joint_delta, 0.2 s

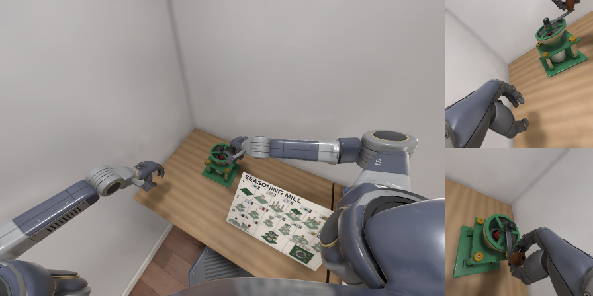R joints 50 77 -112 105 30 -51 60, 505 -154 235, 9 -9 -99, 95 31 6, 22, tips 15 29 124, 24 64 125, 7 66 124, -10 43 56, -22 42 51. L joints 75 70 -112 109 50 -41 23, 444 219 221, 0 -1 -100, -90 43 -1, 30, tips 15 -24 124, 24 -69 126, 6 -70 125, -10 -40 66, -21 -39 59. Torso joints 822. Base. Camera 108 -12 816, 61 -10 -79, -17 -99 0

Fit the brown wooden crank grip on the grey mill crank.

R500500500500500500500502t500498500i500503500m500503500r500499500l501499501 L500500500500500500500501t500501500i499499500m500500500r500500500l500499499
